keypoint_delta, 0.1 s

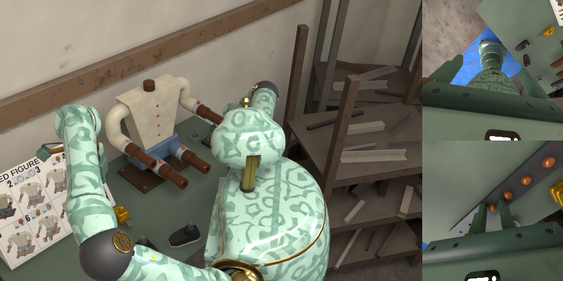R 118 1237 1511, 0 100 0, -28 0 96, 25. L -260 756 754, 0 100 0, 15 0 99, 110. Base. Camera 1268, 1 61 79, 100 -2 0

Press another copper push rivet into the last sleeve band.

R500501500500500501500500501 B500500500
